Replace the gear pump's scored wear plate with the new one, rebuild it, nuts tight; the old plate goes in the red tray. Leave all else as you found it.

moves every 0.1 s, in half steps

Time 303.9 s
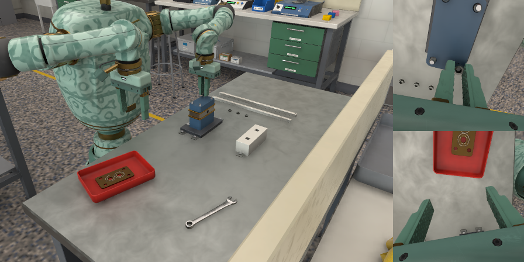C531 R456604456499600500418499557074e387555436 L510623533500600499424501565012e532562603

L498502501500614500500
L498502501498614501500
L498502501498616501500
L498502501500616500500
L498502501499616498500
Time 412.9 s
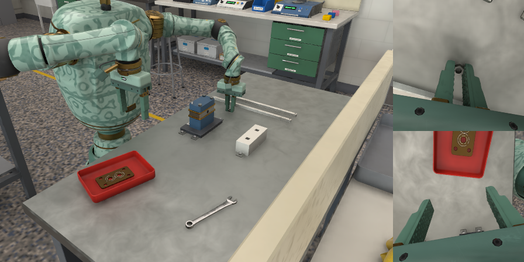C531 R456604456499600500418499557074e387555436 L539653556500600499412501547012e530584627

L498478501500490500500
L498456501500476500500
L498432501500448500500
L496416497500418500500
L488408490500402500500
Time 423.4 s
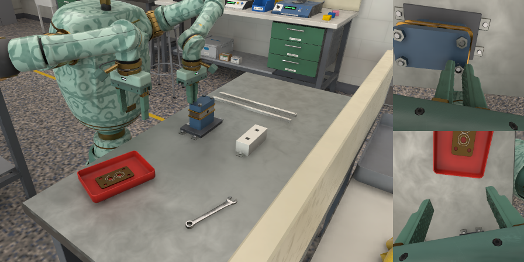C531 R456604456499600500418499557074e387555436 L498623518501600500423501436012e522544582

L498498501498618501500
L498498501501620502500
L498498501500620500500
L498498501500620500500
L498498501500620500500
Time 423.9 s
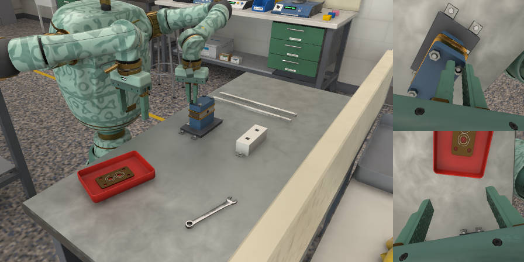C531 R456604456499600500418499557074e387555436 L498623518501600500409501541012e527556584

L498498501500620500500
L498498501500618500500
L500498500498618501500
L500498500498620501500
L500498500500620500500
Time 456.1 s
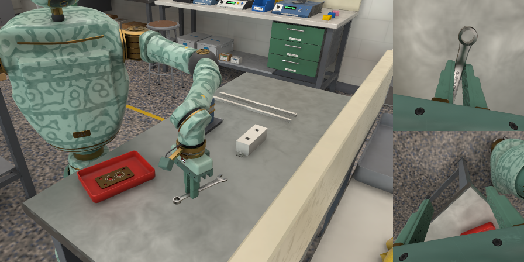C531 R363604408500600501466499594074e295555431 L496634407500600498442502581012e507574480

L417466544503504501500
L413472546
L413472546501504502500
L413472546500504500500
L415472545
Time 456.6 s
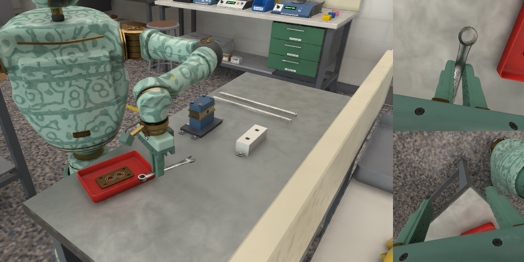C531 R363604408500600501466499594074e296555431 L473626419500600498445502583012e510568482

L413472546503504501500
L413472546
L417472544501504502500
L424474540
L438480533500502500500
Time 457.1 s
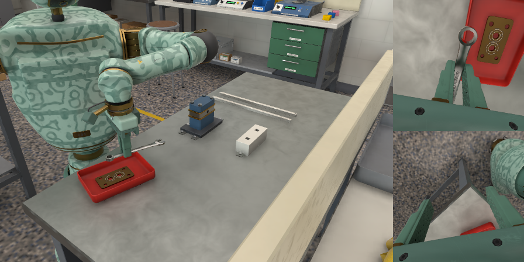C531 R363604408499600501466499594074e296555431 L451619430500600499447501585012e505560479

L456486523
L477492512
hold
hold
hold
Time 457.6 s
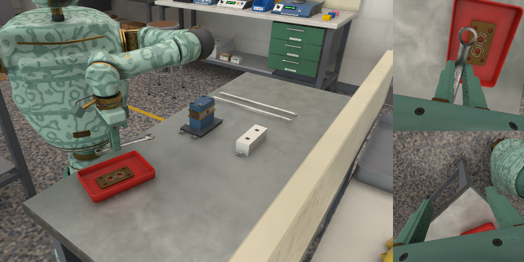C531 R363604408500600501466499594074e296555431 L445617433500600499447501585012e503558477

hold
hold
hold
L500500500
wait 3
B499501503
B497505512
B493510525
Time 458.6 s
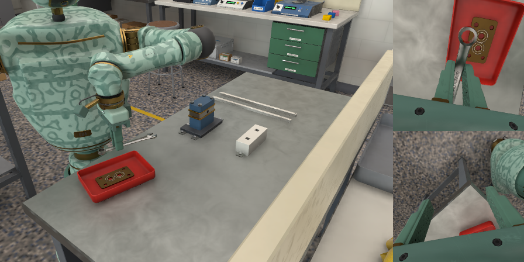C531 R366604408500600501464499593074e298555430 L448617435500600499445501584012e504558480

L504498503 B489515539
B486519550
B484523560
B481525567
B479527572
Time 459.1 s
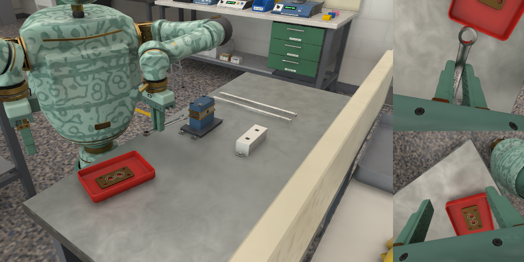C531 R402604419499600501445499583074e327555426 L476617463500600499429501570012e520558515

B479528575
B479528575
B479527573
B481526568
B483523560
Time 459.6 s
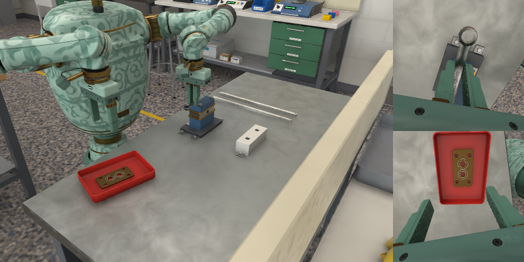C531 R441604443499600500424499566074e368555430 L501617505500600499412501548012e529558568

B486520551
B489515540
B493510528
B496506514
hold
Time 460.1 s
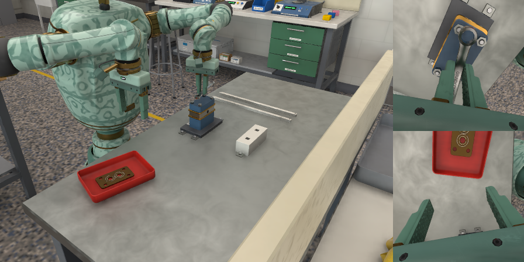C531 R455604456499600500418499557074e387555435 L508617524501600499408501538012e528558594

hold
hold
hold
hold
L505480497500492500500
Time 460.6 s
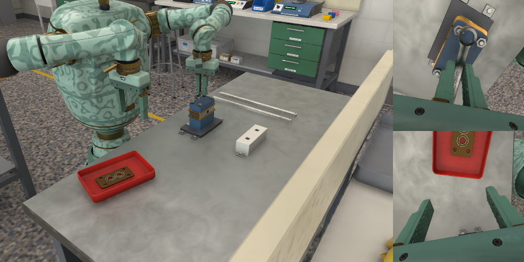C531 R455604456499600500418499557074e386555435 L508617524501600499407501538012e528558594

L515466490500478500500
L541476474500456500500
L569498459500436500500
L584510449500424500500
L587514447499420498500
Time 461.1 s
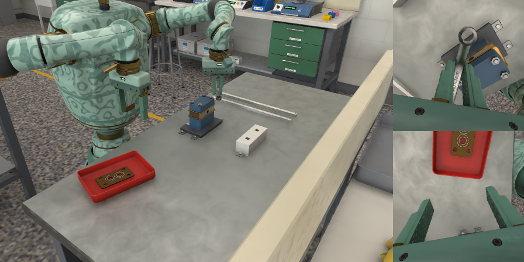C531 R455604456499600500418499557074e386555435 L523614514500600499401500486012e526555588

L585514451499422498500
L578514455499428498500
L557522466499442498500
L533530481498458496500
L514530493499476498500
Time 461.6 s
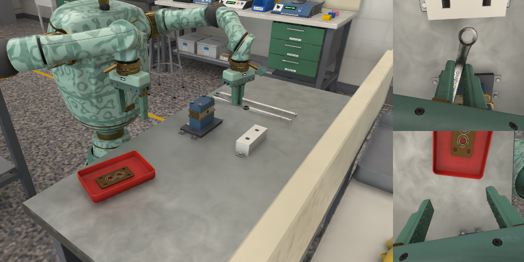C531 R455604456499600500418499557074e386555435 L539620505501600499422500438012e523558577

L504526500
L498516501
hold
hold
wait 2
L495500503
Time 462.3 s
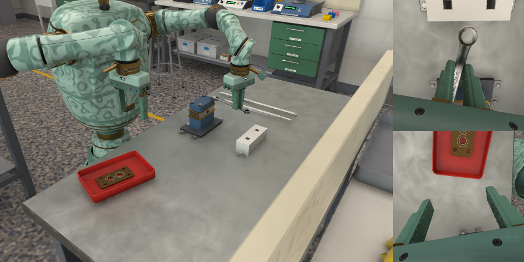C531 R455604456499600500418499557074e386555435 L539623505501600499423500436012e523560576

L488500504
L491500505
L497500506
L503500510500496500500
L507498514500488500500
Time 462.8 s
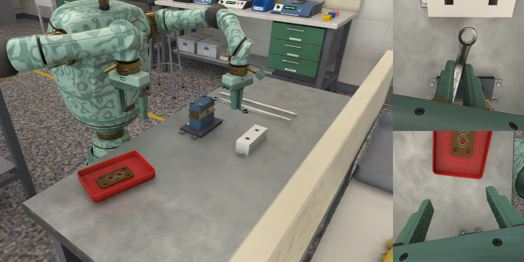C531 R455604456499600500418499557074e386555435 L538623507501600499425500434012e524560578

L517498523500476500500
L521498532500466500500
L520498534500464500500
L514498531502470499500
L501498520503482501500
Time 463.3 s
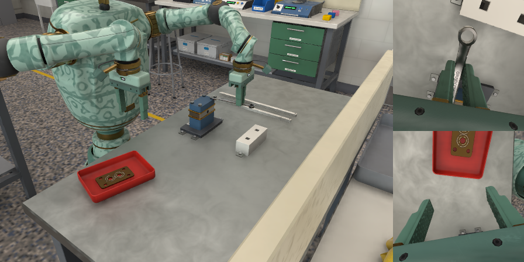C531 R455604456499600500418499557074e386555435 L542623514501600498447499415012e526557584

L491498509
hold
L496498500
hold
hold
L496500502500498500500
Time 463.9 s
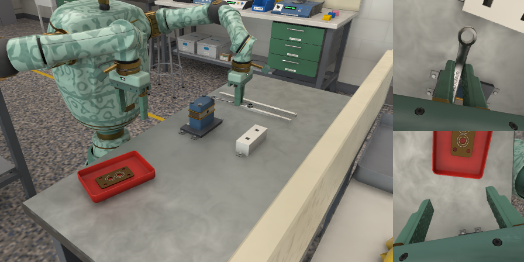C531 R455604456499600500418499557074e386555435 L541623514501600499448500415012e526557585

L492500502500502500500
L480500483500524500500
L467498463500550500500
L456500455500562500500
L451498458498562501500
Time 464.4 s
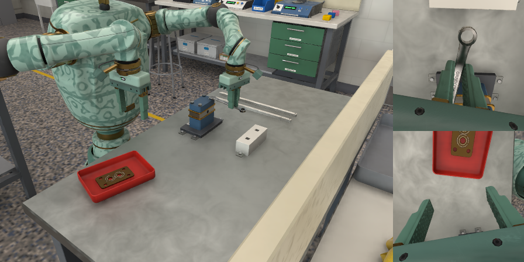C531 R455604456499600500418499557074e386555435 L534624507501600500421501438012e524559580

L446498465498562501500e490506472
L442498472498562501500e491504478
L439498478498560501500
L438498485499558503500
L436498491499558503500
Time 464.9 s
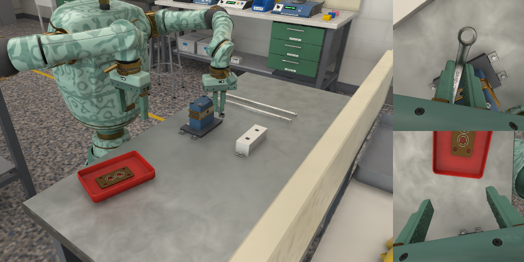C531 R455604456499600500418499557074e386555435 L520624502502600499401502490012e522561574

L436498498499556503500
L437498504501554502500
L438498510502552504500
L442500515502548504500
L448500518502542504500
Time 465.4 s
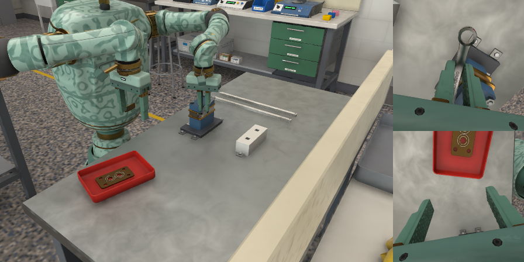C531 R455604456499600500418499557074e386555435 L508624503503600498407503536012e523563574

L465498514503526505500
hold
L485498506
hold
L487498505
L497500499500494504500
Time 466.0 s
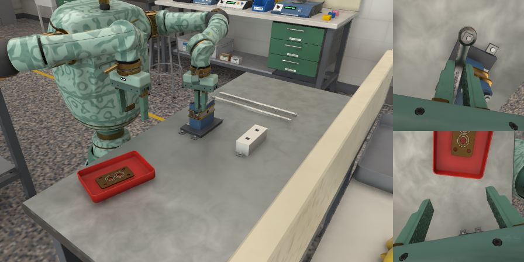C531 R455604456499600500418499557074e386555435 L506624504502600499410502543012e523563574

L508500494500486504500
L509500482
L503498476500494500500
L498484483
L501470497499494498500
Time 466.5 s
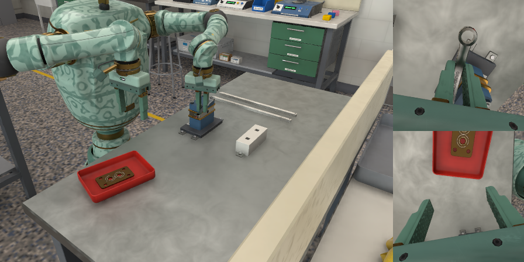C531 R455604456499600500418499557074e386555435 L507622499500600499407501537012e521563571

L518464513499470498500
L540468524500442500500
L561480538501422502500
L574494547500412500500
L581498550500408500500
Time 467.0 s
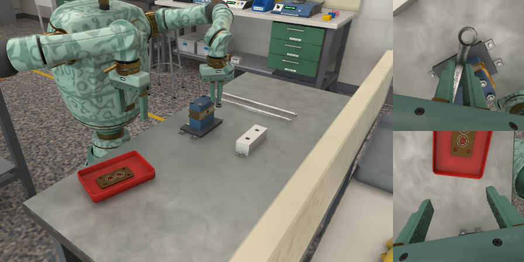C531 R455604456499600500418499557074e386555435 L521617508501600499403500474012e524556580

L581498550500408500500
L581498550502408499500
L581498550502410499500
L576498546500416500500
L567502542500422500500e504488525
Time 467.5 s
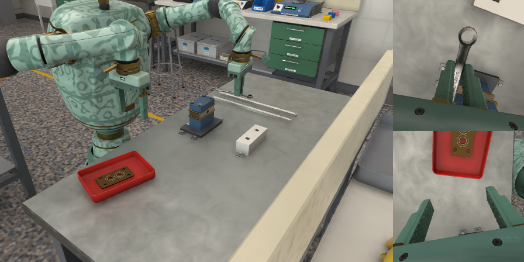C531 R455604456499600500418499557074e386555435 L543617521501600499454499411012e526552591

L547512529499436498500e503492514
L527522517499454498500e502500508
L511526508500476500500
L502524504
L498514501
